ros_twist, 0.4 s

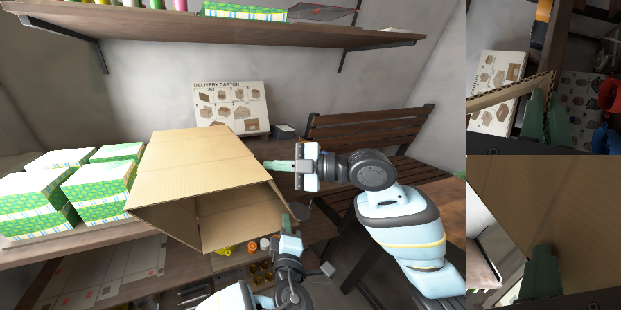R 566 -211 174, 68 69 -26, -51 18 -84, 0. L 513 -263 0, 88 -48 1, 1 0 -100, 3. Base. Head -15 29. Camera 246 -23 405, 84 -23 -49, -26 -97 0

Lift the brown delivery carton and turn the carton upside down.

right_twist: {linear: {x: 0.001, y: -0.144, z: 0.049}, angular: {x: 0.00, y: 0.00, z: 0.00}}
right_gripper: {position: 0.000}
left_twist: {linear: {x: 0.000, y: 0.000, z: 0.000}, angular: {x: 0.00, y: 0.00, z: 0.00}}
left_gripper: {position: 0.000}
cmd_vel: {linear: {x: 0.000, y: 0.000}, angular: {z: 0.000}}
head: {pan: 0.00, tilt: 0.00}
